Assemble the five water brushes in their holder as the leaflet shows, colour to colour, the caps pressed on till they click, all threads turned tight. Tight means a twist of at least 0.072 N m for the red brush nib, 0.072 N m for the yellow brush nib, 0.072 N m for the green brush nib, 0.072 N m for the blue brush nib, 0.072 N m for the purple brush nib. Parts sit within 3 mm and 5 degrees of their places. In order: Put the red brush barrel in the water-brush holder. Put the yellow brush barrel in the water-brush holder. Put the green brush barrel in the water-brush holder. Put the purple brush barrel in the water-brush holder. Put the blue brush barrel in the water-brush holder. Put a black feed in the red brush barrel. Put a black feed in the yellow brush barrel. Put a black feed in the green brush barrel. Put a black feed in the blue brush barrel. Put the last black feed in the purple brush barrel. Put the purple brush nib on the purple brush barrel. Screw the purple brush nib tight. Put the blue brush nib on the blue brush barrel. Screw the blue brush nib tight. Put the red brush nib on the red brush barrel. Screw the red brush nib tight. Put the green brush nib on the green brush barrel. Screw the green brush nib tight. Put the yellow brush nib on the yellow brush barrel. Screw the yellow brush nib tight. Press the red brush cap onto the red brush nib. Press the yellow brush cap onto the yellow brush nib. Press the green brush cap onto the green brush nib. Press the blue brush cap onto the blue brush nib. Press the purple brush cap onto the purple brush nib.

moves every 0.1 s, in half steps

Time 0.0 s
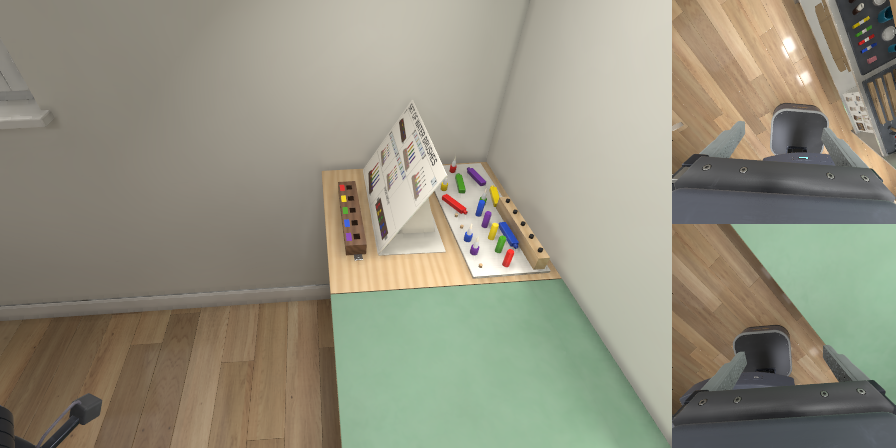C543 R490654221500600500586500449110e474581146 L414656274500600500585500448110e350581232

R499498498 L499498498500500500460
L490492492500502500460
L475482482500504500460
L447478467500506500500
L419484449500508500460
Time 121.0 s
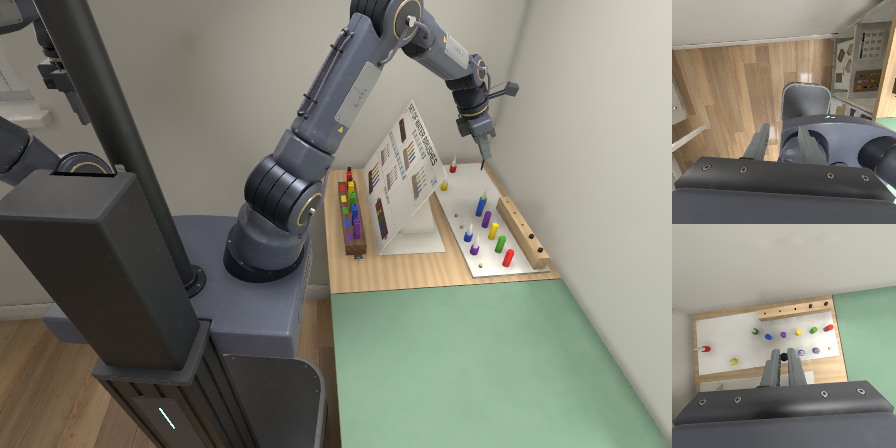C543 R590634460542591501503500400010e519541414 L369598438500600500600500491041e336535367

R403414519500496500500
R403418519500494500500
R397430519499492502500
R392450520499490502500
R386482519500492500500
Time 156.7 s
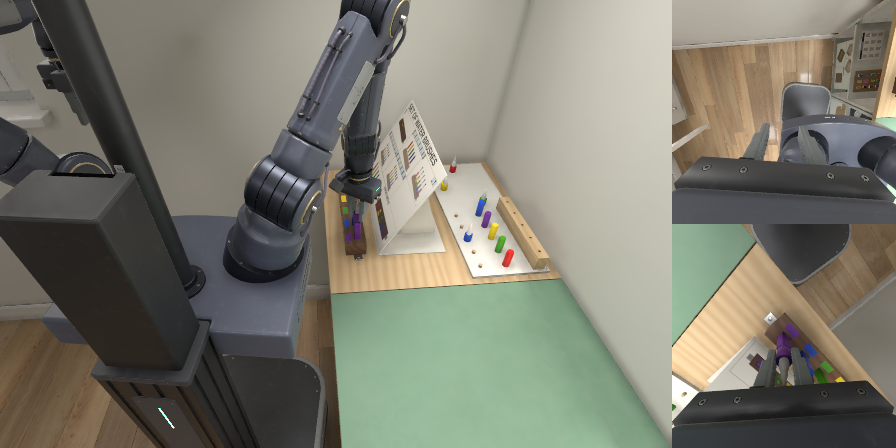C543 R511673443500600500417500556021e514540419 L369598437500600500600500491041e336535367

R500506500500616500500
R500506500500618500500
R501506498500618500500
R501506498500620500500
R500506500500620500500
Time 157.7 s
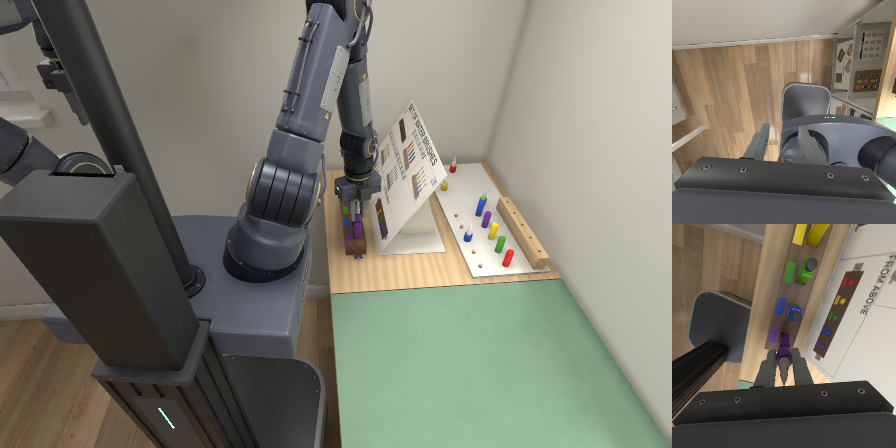C543 R511673444500600500595500532021e500539429 L369598438500600500600500491041e336535367

R501506498500618500500
R501506498500618500500
R501506498500616500500
R501506498500616500500
R501506498500618500500
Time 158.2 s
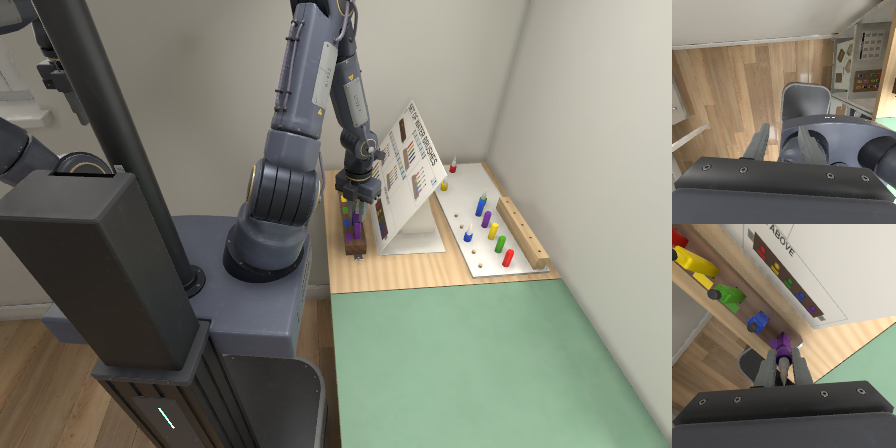C543 R511674444500600500575500434021e493540433 L369598438500600500600500491041e336535367

R501506498500618500500e464514529
R501506498500618500500
R499506497500620500500
R499506497500618500500
R499506497500616500500
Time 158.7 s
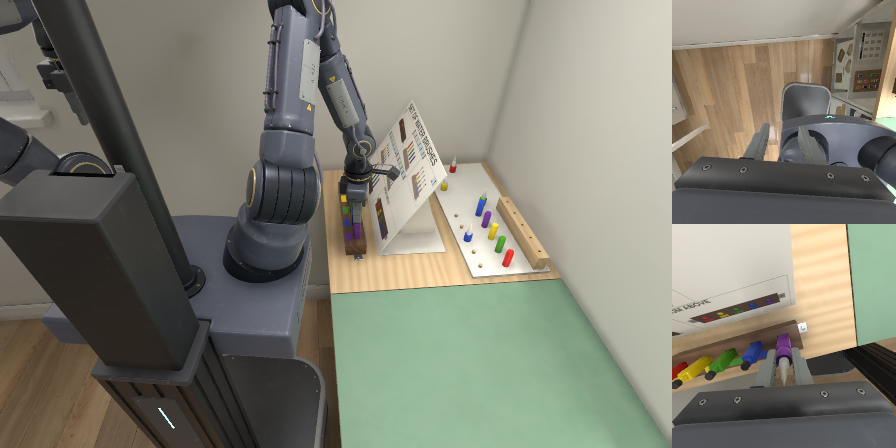C543 R511674444500600500478500403021e482542440 L369598438500600500600500491041e336535367

R499506497500616500500
R499506497500618500500e453530534
R499506497500618500500
R501506498500618500500
R501506498500616500500
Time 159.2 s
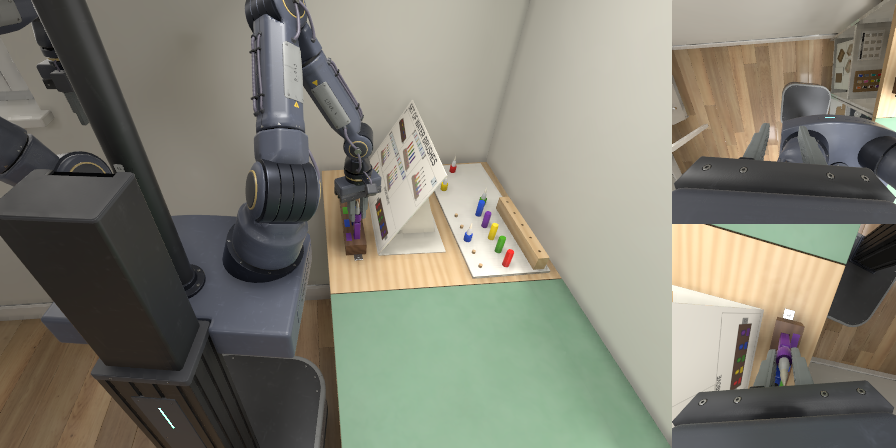C543 R511674444500600500404500470021e470548446 L369598438500600500600500491041e336535367

R501506498500618500500e463534525
R499506497500618500500
R499506497500620500500
R499506497500618500500e471532519
R501506498500618500500e467536520
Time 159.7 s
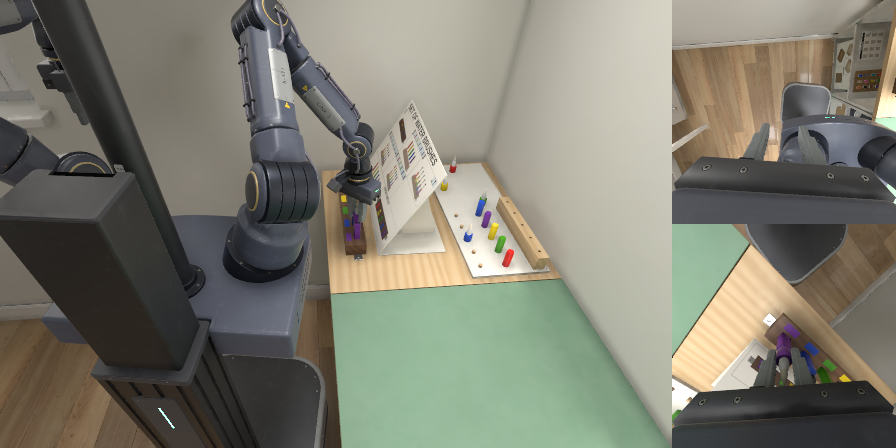C543 R511674444500600500428500569021e462555451 L369598438500600500600500491041e336535367

R500506500500616500500e464540521
R500506500500598500500
R501506498500578500500
R501506498500544500500e493516508
hold
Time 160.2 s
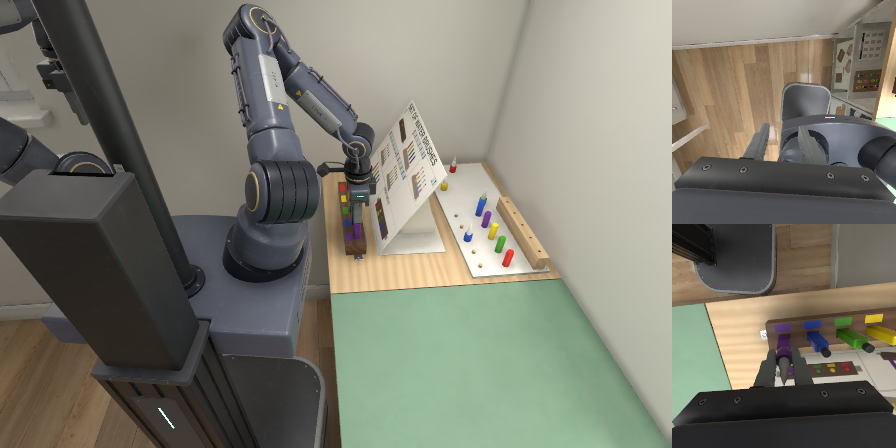C543 R511674444500600500496500600021e456561454 L369598438500600500600500491041e336535367

hold
hold
R501506498500500500510
hold
hold
hold
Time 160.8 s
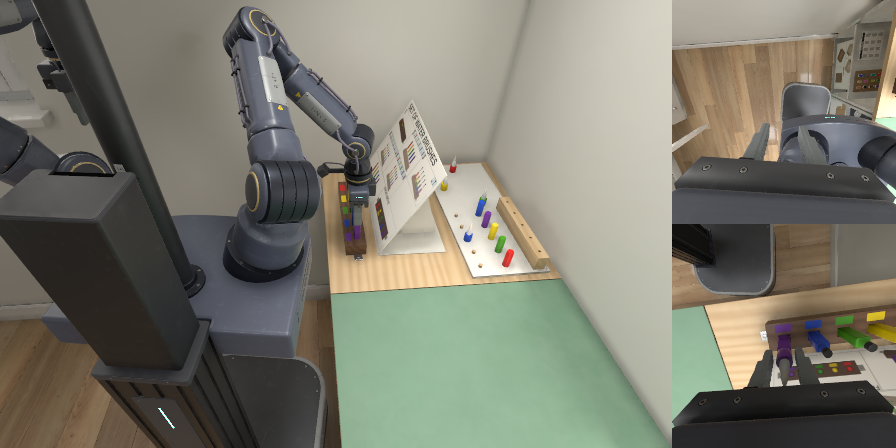C543 R511675444500600500497500600031e456562454 L369598438500600500600500491041e336535367

hold
hold
R498498499500484500500
R501498498500452500500
R501500498500420500500
R501500498500396500500e518484492
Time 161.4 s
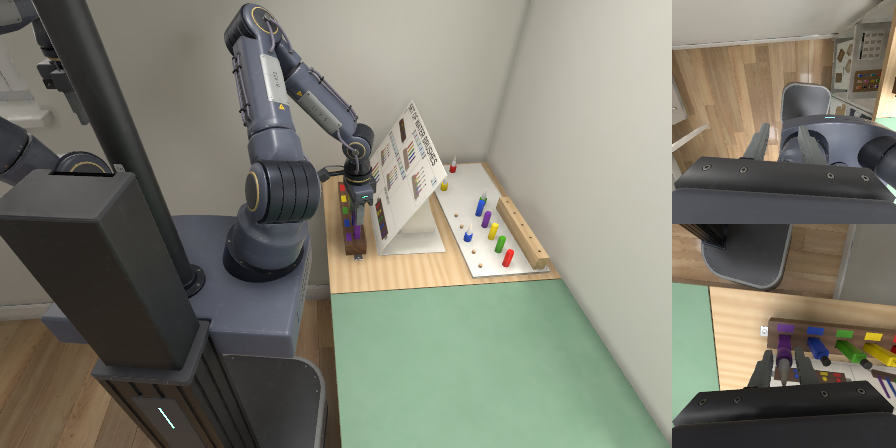C543 R511675444500600500465500594031e458560453 L369598438500600500600500491041e336535367

R501498498500388500500
R501498498499384502500e521480491
R501498498502382501500
R501498498502384501500e528478487
R501498498500384500500
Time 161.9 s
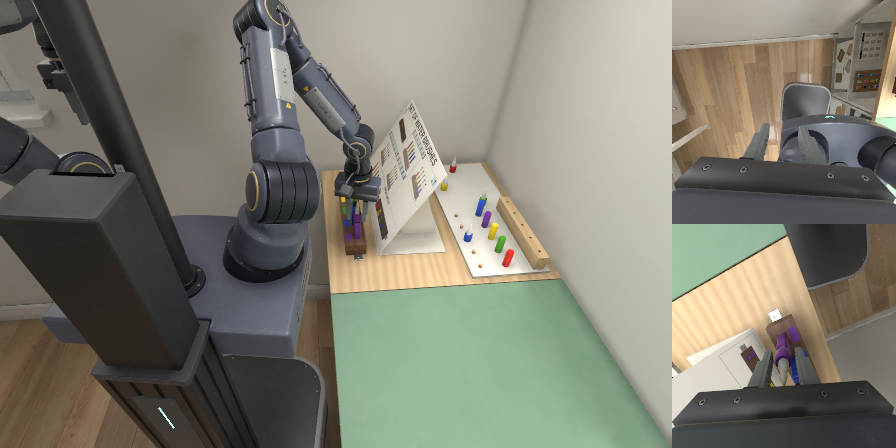C543 R511674444500600500401500517031e464554450 L369598438500600500600500491041e336535367

R501500498500382500500
R501500498500382500500
R501498498500386500500e535476481
R501498498500384500500
R501498498500384500500
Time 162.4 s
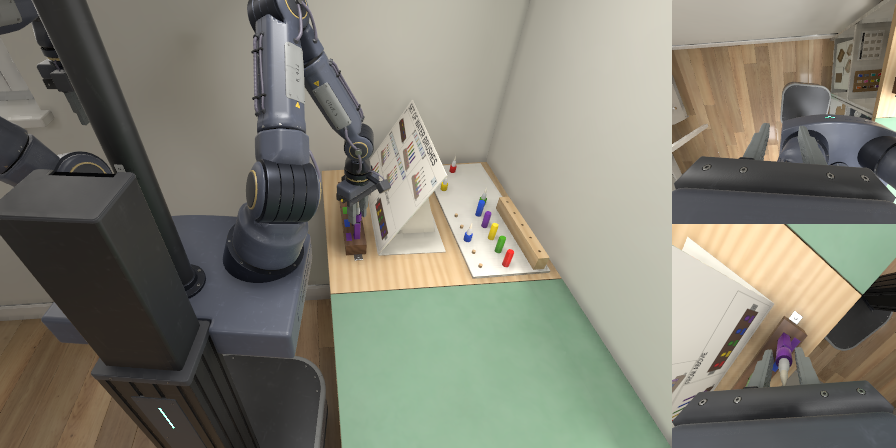C543 R511674444500600500438500422031e473547445 L369598438500600500600500491041e336535367

R501498498500384500500
R501498498500382500500e543482477
R500500500500384500500
R498500499500384500500
R499498497500386500500
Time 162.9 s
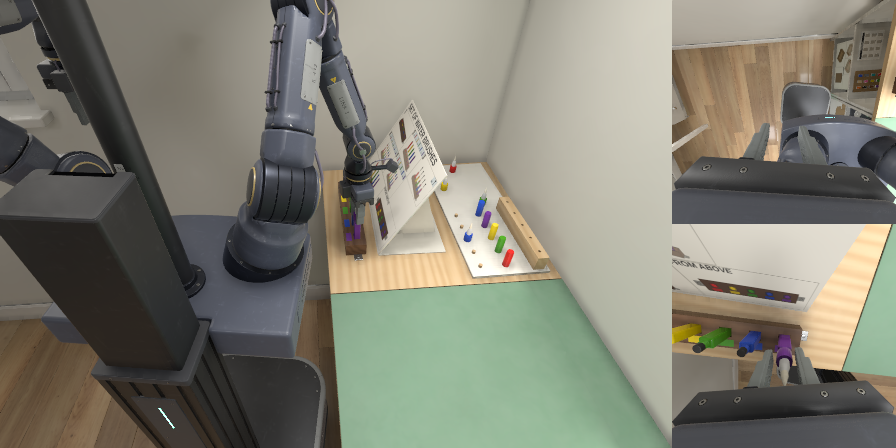C543 R511674444500600500539500408031e485542439 L369598438500600500600500491041e336535367

R501498498500382500500
R500498500500384500500
R500498500500384500500
R499498497500384500500
R499498497500384500500
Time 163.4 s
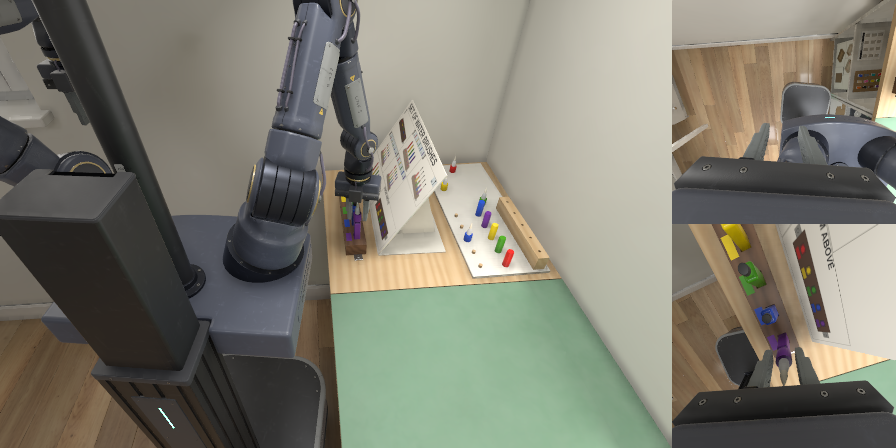C543 R511674444500600500599500490031e495539432 L369598438500600500600500491041e336535367

R499498497500384500500
R501500498500386500500
R501500498500386500500e517500489
R501498498500386500500
R498496499500396500500
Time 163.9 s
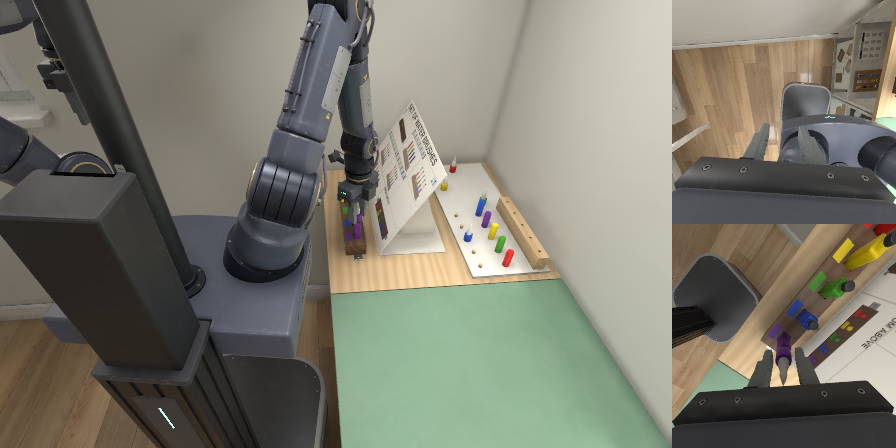C543 R511674444500600500565500576031e502539428 L369598438500600500600500491041e336535367

R499496497501412498500
R501498498501442498485
R501500498500474500500
hold
hold
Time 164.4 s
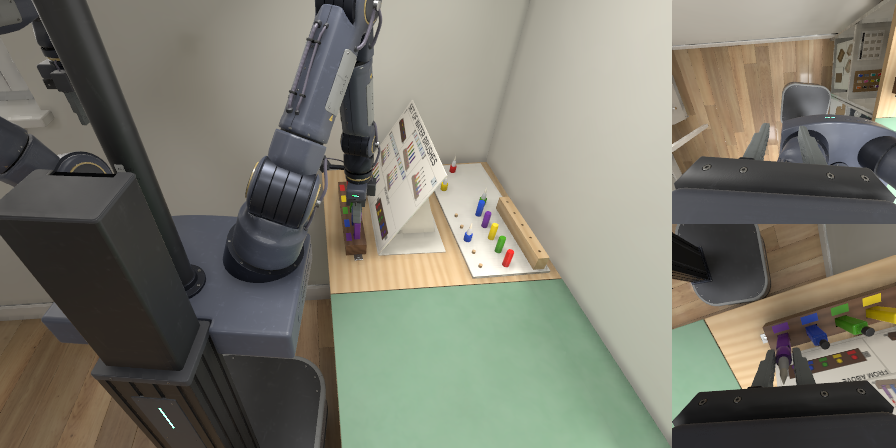C543 R511674444500600500514500599021e504539426 L369598438500600500600500491041e336535367

R499500497
hold
hold
R499500497500500500490
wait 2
R500500500500534500500
R500500500499570502500
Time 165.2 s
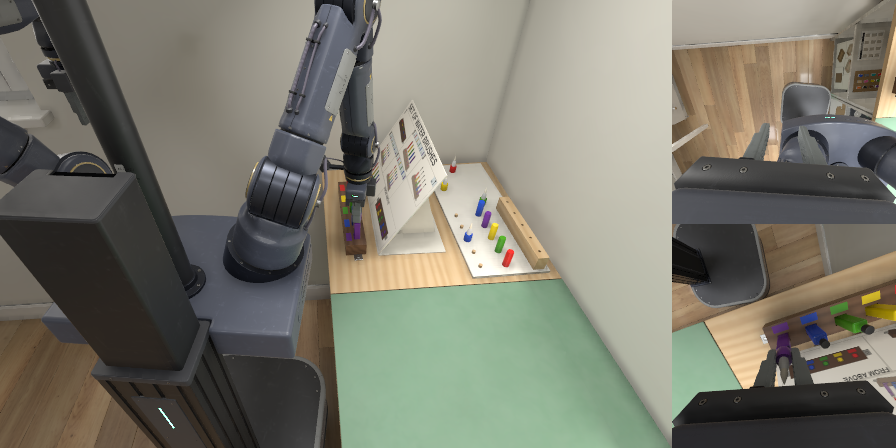C543 R511674444500600500523499597021e504539427 L369598438500600500600500491041e336535367

R500500500499596502500
R499500497500610500500
R499500497500616500500
R499500497500616500500
R500500500499616502500
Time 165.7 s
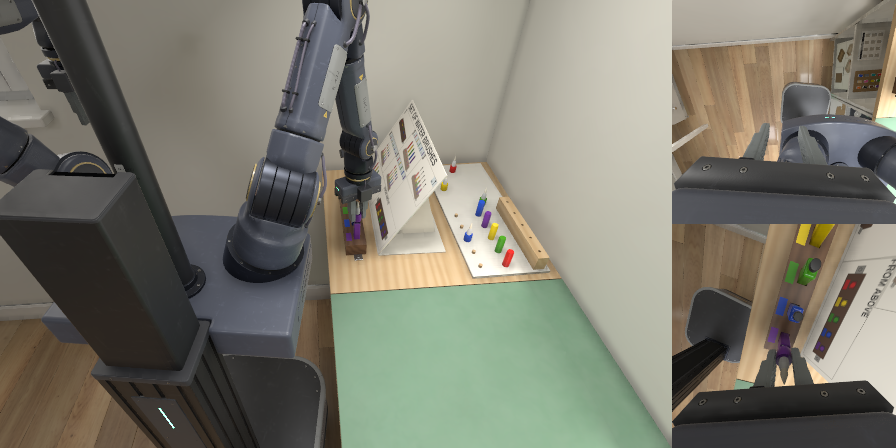C543 R511674444500600500589500545020e498539430 L369598438500600500600500491041e336535367

R500500500499618502500
R501500498500616500500e466506523
R501500498500614500500
R501500498500616500500
R501502498500618500500
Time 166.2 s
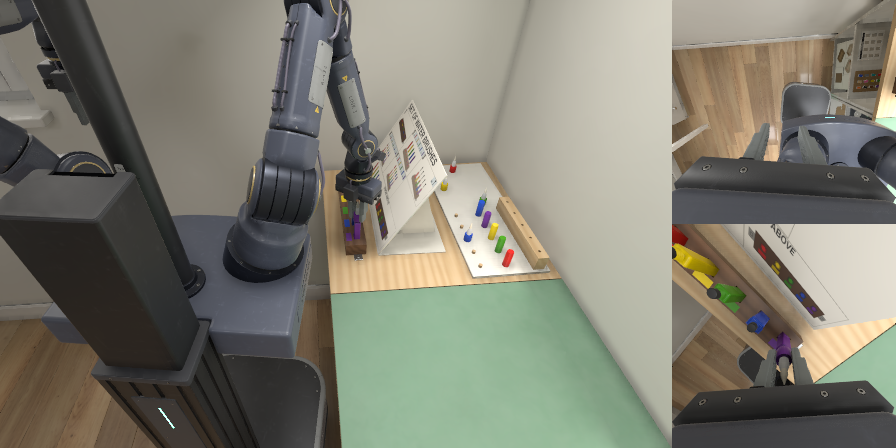C543 R511674444500600500575500434020e490540436 L369598438500600500600500491041e336535367

R501502498500614500500
R501500498500616500500e451516529
R501502498500614500500
R501502498498616499500
R501502498498618499500
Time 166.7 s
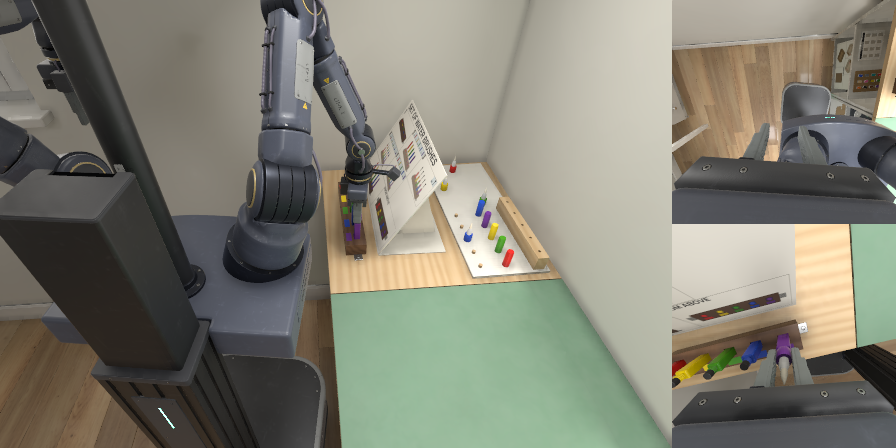C543 R511674444499600500480500402020e478545443 L369598438500600500600500491041e336535367

R501502498501618498500
R499502497501616498500
R501502498500616500500e455530524
R501502498500616500500
R501502498498616499500
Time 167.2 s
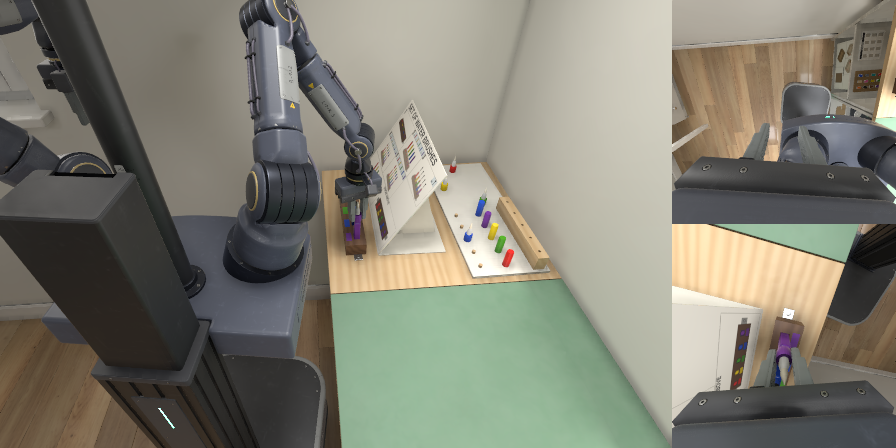C543 R511674444499600500404500472020e466552449 L369599438500600500600500491041e336535367

R500502496498616499500
R500502496500618500500
R500502496500616500500e470526517
R499502497498616499500
R499502497498618499500
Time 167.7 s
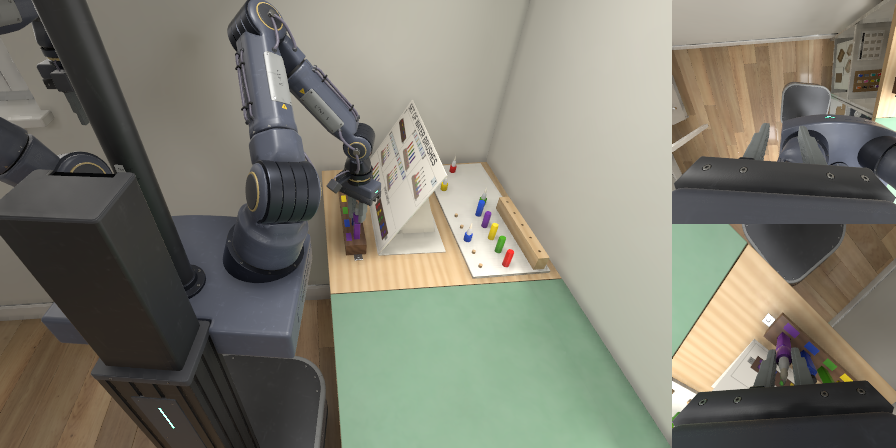C543 R511674444500600501422499562020e459558453 L369598438500600500600500491041e336535367

R499502497498614499500e479522509
R500502496500596500500
R500500496500574500500e489516507
R500500496499542502500
hold
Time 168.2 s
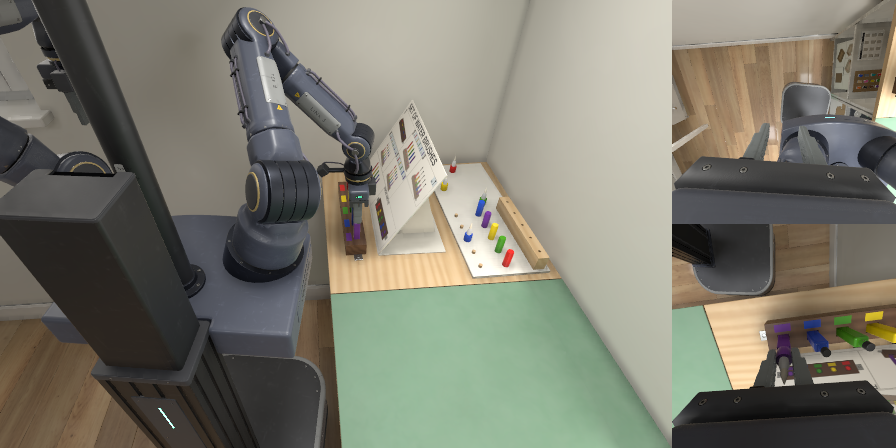C543 R511674444500600501498499600020e455562454 L369598438500600500600500491041e336535367

hold
R499500497500500500500
hold
hold
R501500498499500502510
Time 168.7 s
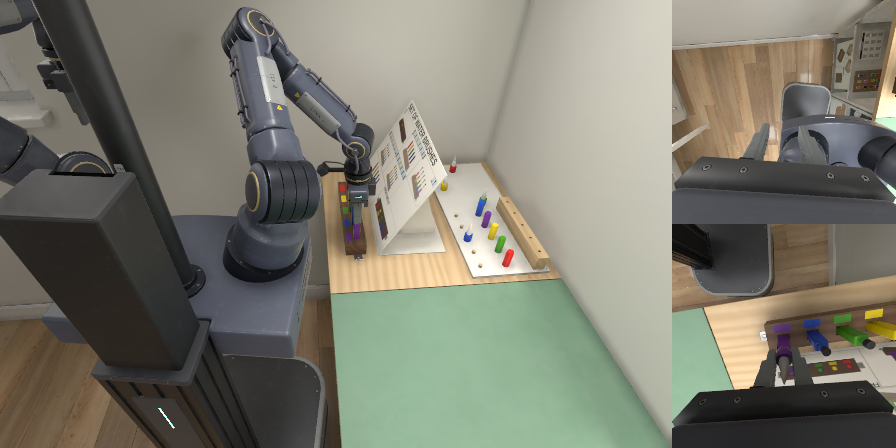C543 R511674444500600501499499600020e455562454 L369598438500600500600500491041e336535367

hold
hold
hold
hold
hold
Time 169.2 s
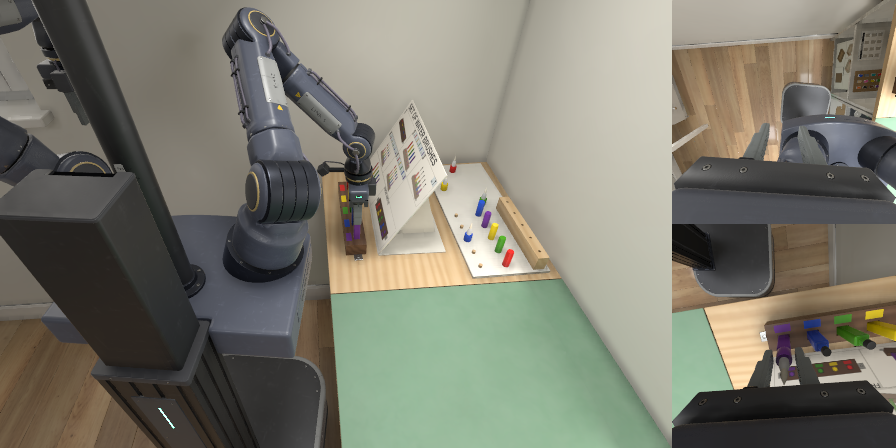C543 R511674444500600500499500600030e455562454 L369598438500600500600500491041e336535367

R501500498500494500500
R501500498500466500500
R501500498500434500500
R501498498500408500500e509486493
R501498498501390498500
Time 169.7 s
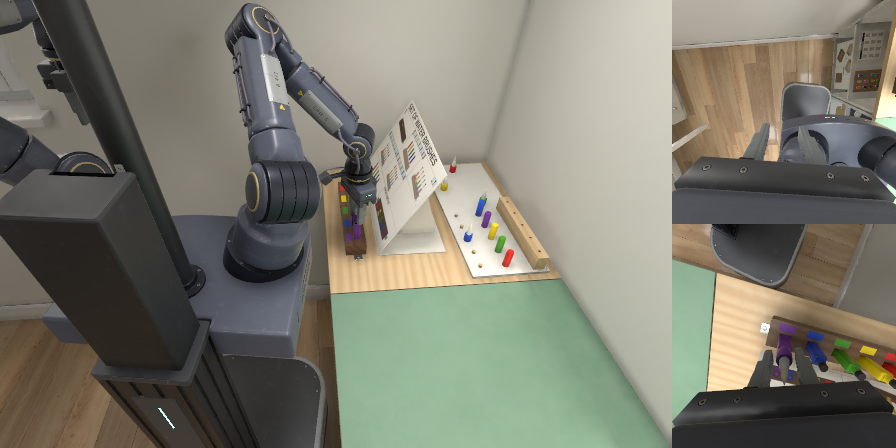C543 R511674444500600500449500586030e457560454 L369599438500600500600500491041e336535367

R499498497500386500500e519480490
R501500498500384500500
R501500498502382501500e525478490
R501500498502382501500
R501498498500382500500
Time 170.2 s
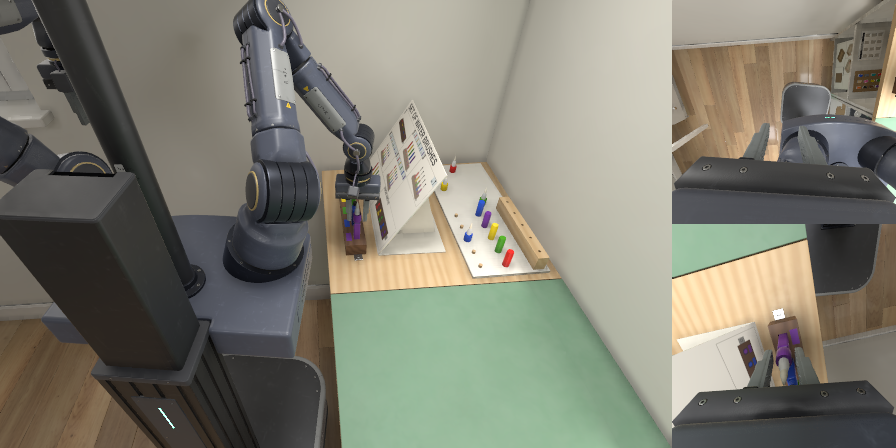C543 R511675444500600500400500497030e463554451 L369598438500600500600500491041e336535367

R501498498500382500500
R501498498500382500500e534476483
R501500498500384500500
R501500498500384500500
R501498498500382500500
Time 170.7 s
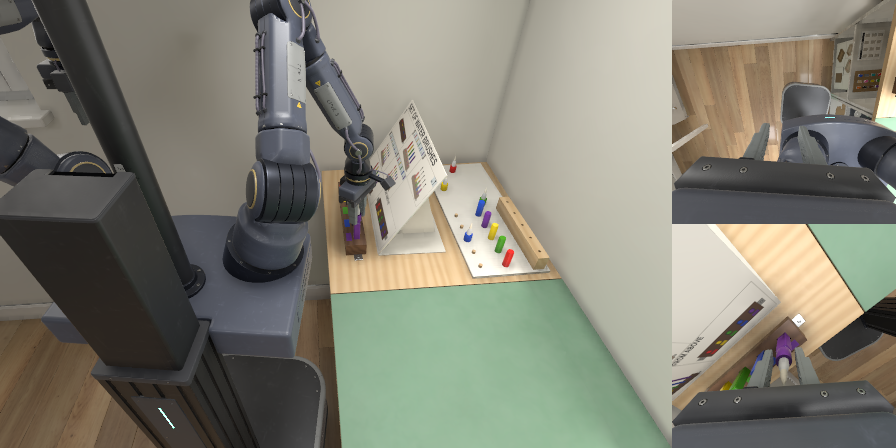C543 R511675444500600500455500411030e473547446 L369598438500600500600500491041e336535367

R501498498500384500500e541478477
R501500498500382500500
R500500500500384500500
R500498500500384500500
R501498498500384500500
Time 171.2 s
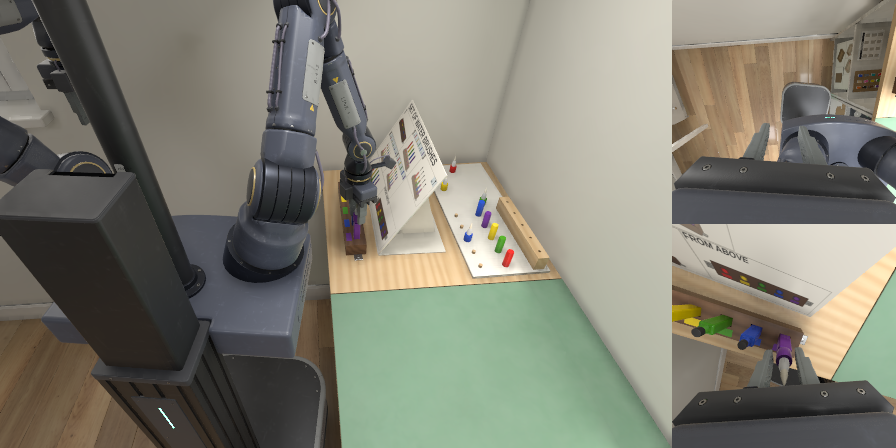C543 R511674444500600500557500418030e485542439 L369598438500600500600500491041e336535367

R499500497500382500500
R499500497500386500500
R498498499500386500500e525496484
R501498498500384500500
R501498498500386500500
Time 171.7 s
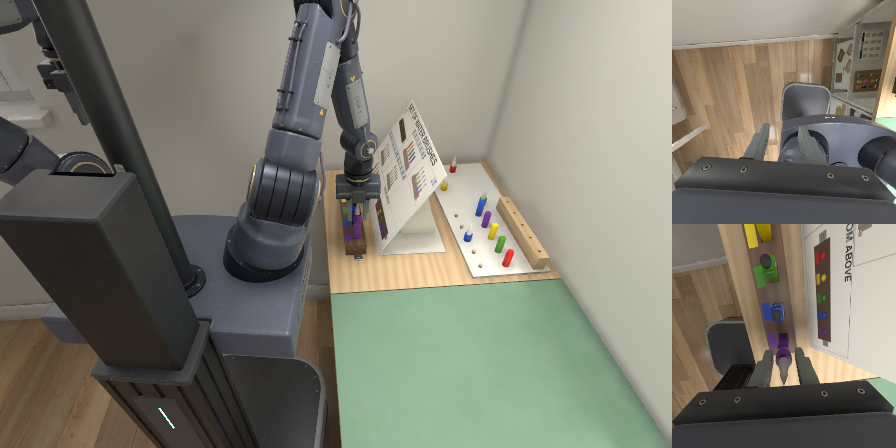C543 R511674444500600500599500511030e495540433 L369598438500600500600500491041e336535367

R501500498500384500500
R498500499500384500500
R499500497500384500500
R499498497500388500500
R501496498500406500500
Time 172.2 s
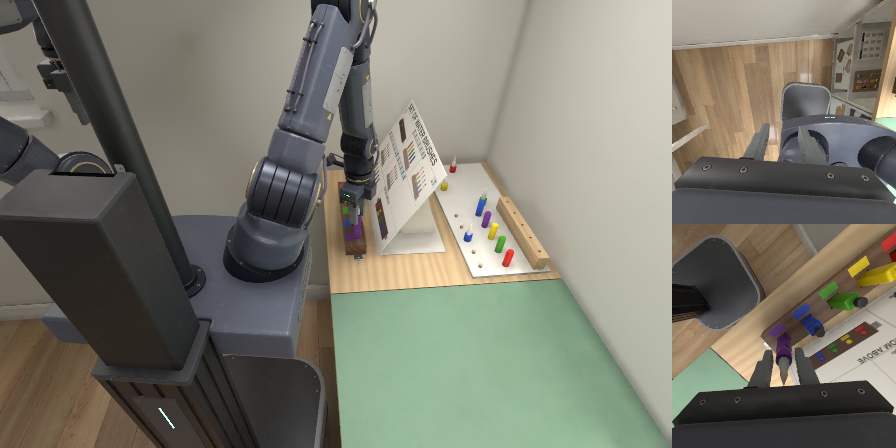C543 R511674444500600500541500591030e502539429 L369598438500600500600500491041e336535367

R501496498500424500485
R501498498500456500500
R498502499
hold
hold
